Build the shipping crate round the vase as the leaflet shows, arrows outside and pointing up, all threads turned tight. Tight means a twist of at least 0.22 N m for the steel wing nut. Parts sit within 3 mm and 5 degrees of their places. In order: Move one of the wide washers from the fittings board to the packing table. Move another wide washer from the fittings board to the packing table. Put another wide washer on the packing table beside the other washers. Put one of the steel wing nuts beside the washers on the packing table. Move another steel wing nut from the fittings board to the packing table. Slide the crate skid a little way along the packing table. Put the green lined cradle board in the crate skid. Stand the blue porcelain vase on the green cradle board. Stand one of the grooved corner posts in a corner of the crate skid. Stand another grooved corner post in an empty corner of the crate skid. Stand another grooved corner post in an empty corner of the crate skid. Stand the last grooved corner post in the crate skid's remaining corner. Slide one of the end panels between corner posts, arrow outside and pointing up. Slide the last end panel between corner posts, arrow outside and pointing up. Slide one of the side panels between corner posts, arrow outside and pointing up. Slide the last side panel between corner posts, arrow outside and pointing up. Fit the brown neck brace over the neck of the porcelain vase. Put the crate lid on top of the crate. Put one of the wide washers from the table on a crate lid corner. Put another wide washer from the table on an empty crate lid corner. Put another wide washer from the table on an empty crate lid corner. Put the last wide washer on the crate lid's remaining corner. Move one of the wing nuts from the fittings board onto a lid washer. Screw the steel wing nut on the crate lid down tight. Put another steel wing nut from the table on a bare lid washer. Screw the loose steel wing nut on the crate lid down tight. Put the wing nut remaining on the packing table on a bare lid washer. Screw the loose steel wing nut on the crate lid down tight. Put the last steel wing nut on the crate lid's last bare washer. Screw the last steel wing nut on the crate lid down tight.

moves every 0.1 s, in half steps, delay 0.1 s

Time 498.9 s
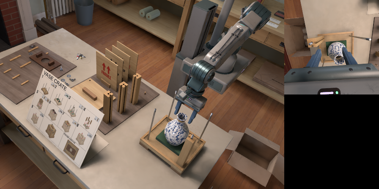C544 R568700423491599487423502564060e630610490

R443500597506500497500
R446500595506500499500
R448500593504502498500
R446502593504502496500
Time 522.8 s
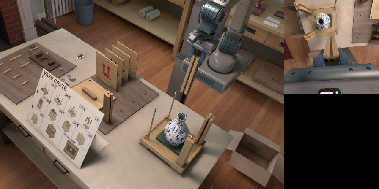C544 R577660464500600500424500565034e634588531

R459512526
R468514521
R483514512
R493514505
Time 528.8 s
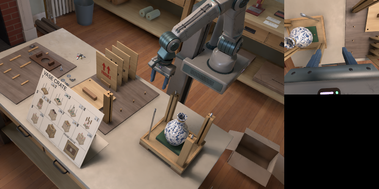C544 R541700469496600496424500565060e611601512

R392500494493502505500e433542491
R392500496493502505500e432548493
R390498496493502507500
R388498496493502507500
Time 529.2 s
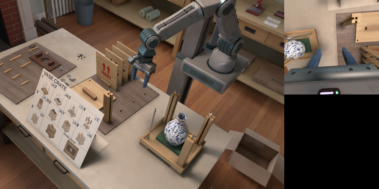C544 R518700468493599491424500565060e597610510

R392500494493500507500
R398500495493500505500
R418500495495500506500
R442500498
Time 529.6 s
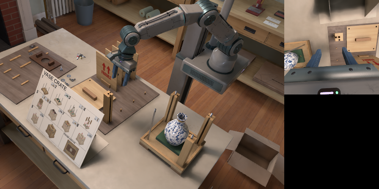C544 R495699468489599487425500566060e582624510

R470500497
R488498499498502502500
hold
hold
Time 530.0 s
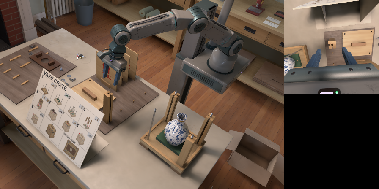C544 R487700468487598486425500566060e576632510

hold
hold
R500510500
R500522500
R498546500
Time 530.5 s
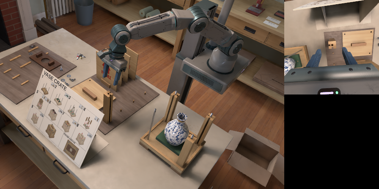C544 R487700468487598485425500567060e576631510

R498566500
R498580500498500498500
R496582500
R494576497
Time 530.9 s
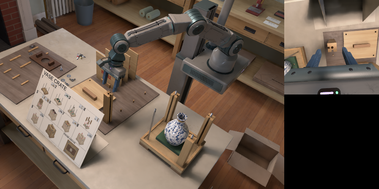C544 R487713468488598485426501567060e574635509

R496568496
R497554494
R497542494
R496528496
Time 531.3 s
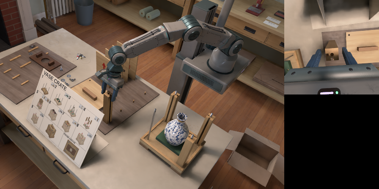C544 R486728467488598485426501567060e571643507

R498516498
R498508500
hold
hold
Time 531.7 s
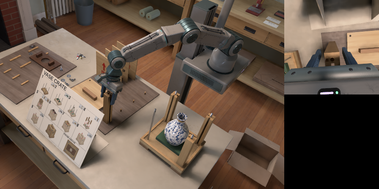C544 R485732466488598485426501567060e570645507

R502498500500500500460
R502498500500500500460
R500500500500500500460
R500500500500500500490
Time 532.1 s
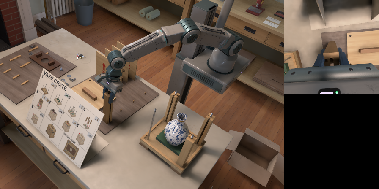C544 R485731466488598484426501567033e570645507

R500500500500500500490
R500500500500500500490
hold
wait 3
R500488500
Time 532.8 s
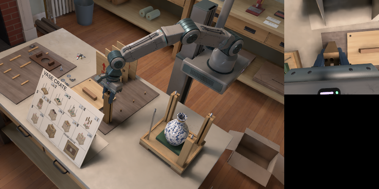C544 R485731466488598485426501567034e570645507

R502474500
R506446503
R511424507
R525410515
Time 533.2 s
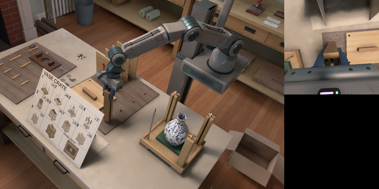C544 R486724466488598484426501567034e571642507

R540410522
R553412528
R559412530500502500500
R561414535
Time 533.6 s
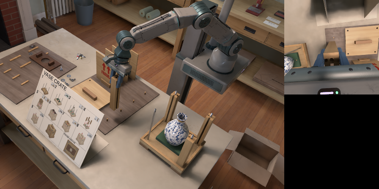C544 R496703472487598484426501567034e583621512

R563416535
R563418535
R563418535500500498500
R563418535
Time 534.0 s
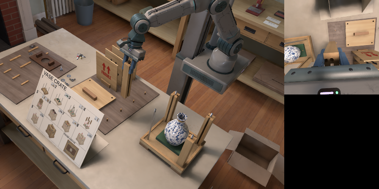C544 R508688478487598484426501567034e594609517

R565418533
R563420529
R560426519
R556438502
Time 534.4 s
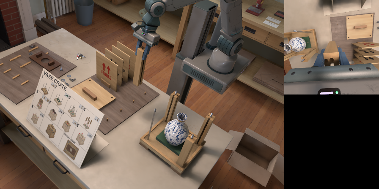C544 R522669484488598484426501567034e611596526

R552448481
R549460459500498500500
R545472440
R540484424500498500500
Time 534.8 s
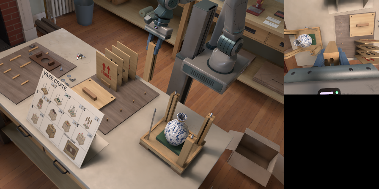C544 R533660477488598485425501567034e618593527

R536492409
R535498399500498500500
R535500395
R535500395500498502500
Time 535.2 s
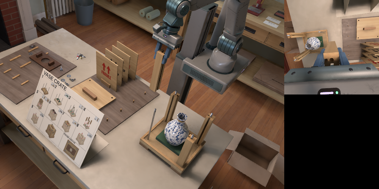C544 R539659459488598485425501566034e618594522

R535500397
R535500401500498502500
R532500409
R523498432500498500500
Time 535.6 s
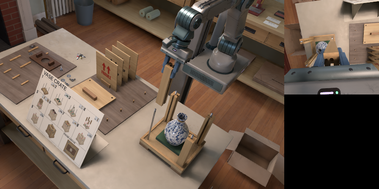C544 R546660438487598485424500565034e617599511

R515498457
R506498483
hold
hold
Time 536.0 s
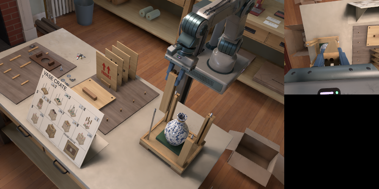C544 R549659430487598485423500564034e616603504

R491502505
R481506512
R466512520
R459514524
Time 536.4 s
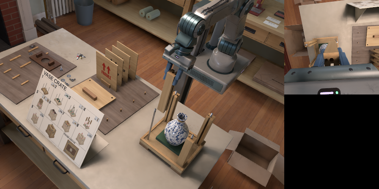C544 R546660431487598485423500564034e615604505

R468516519
R483514510
R496514504
R500514502
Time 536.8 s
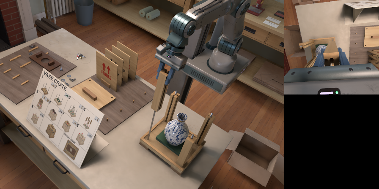C544 R541664435487598485423500564034e612605505

R500510500
R500506500
hold
hold
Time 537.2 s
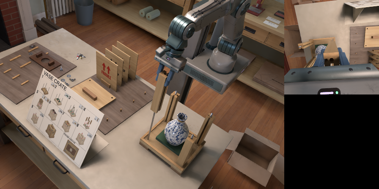C544 R541666435487598485423500564034e612605505

hold
R500510500
R500522500e493498505
R500544502e492500503
R500560502498498498500
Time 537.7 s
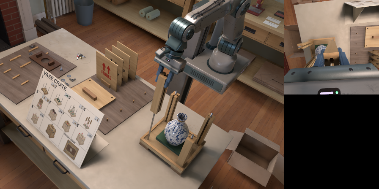C544 R541669435487598485424500564034e611605505

R500578502
R500584500
R500592500
R502598500
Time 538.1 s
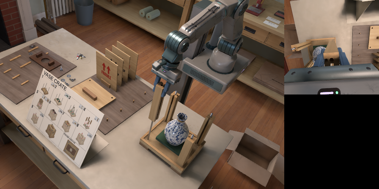C544 R540686435488598484423501564034e609607503

R502600498
R502598498
R502592498
R502584498
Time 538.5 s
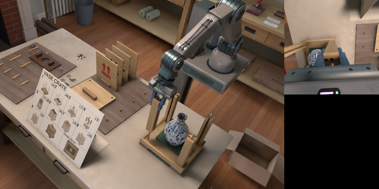C544 R540704435488598485423501564034e607611500

R504562498
R504538498
R504516498
hold
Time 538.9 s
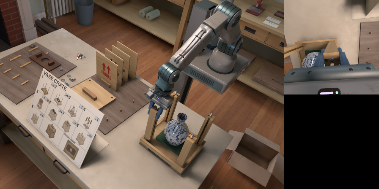C544 R540718435488598484423501564034e604615496

hold
R502500498
R504500498500500498500
R504502498500500496500
R504504498
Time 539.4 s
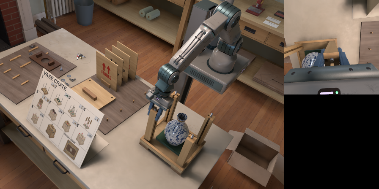C544 R541719435489598484423501564034e603616496

R504510498
R504514498
R502512496
R502506496500500500500
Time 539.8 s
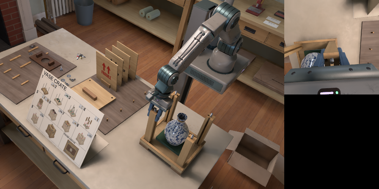C544 R541721435489598485423501564034e603617495

R500506498500500502500
R500506498
R500506498500500502500
R500504498
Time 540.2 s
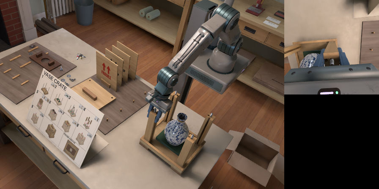C544 R540723435488598485423501564034e602618494

hold
hold
R500500500500500500500
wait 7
R500500500500500500522
hold
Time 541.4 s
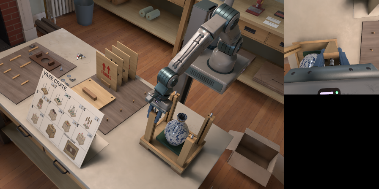C544 R540724435488598485423501564034e602618495

hold
hold
R500496500
R500488500
R502476498500500502500
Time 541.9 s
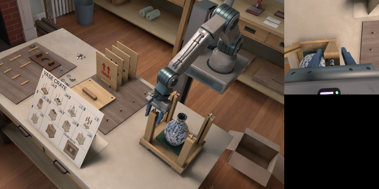C544 R540723435488598485423501564056e602618495

R502452498
R506432505
R512428517
R523442533
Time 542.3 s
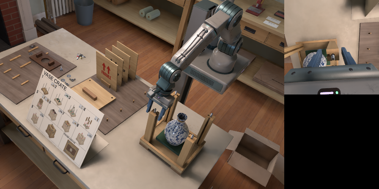C544 R541712436487598484423500564056e607611499

R531462548500504500500
R533480564500508498478
R528492577502516498500
R517496586502524498500
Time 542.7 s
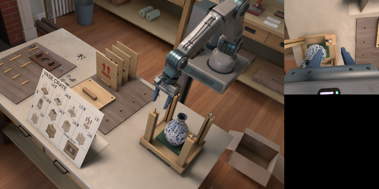C544 R547705445487598485425500566038e612604505

R504500591502530496500
R490502597503538494500
R477504600503544494500
R469506601505548494500
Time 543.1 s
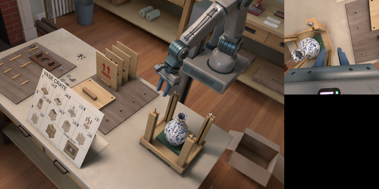C544 R548705464486598489441501581034e616598513

R465504603505550494500
R463504605503552494500
R463504605503552494500
R463504603501552492500
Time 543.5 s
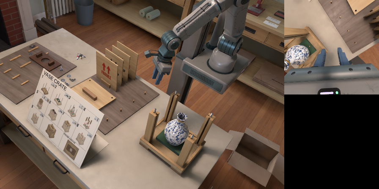C544 R541706485488599496474501596034e615597517

R463506601501552492500
R463506603501550494500
R465504599501550494500
R465502597499550494500
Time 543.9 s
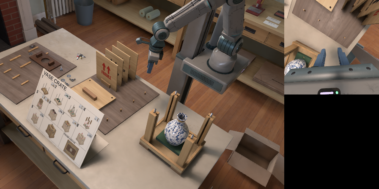C544 R534707507492600500511501599034e610598519

R465504597499550494500e462512520
R465504599499550494500
R465502597498548496500
R469504585498542496500
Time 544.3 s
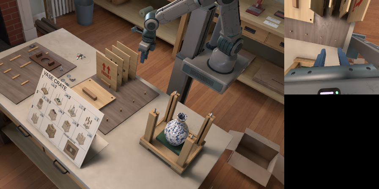C544 R526708528497600501546500589034e602601523

R477502562498532498500
R486502537498520498500
R494500515500508500500
hold
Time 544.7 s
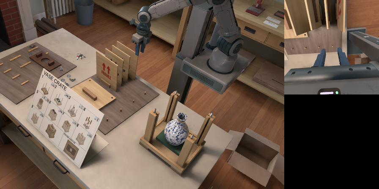C544 R521708542500600500567500574034e595604526

hold
R500500500500500500500
hold
R500500500 B495500500
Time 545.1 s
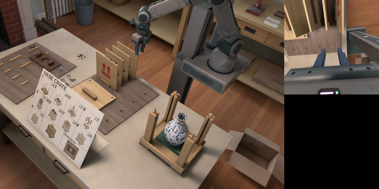C544 R521708542500600500567500574034e596604526

B482500501
B466500501
B453500501
B448500501
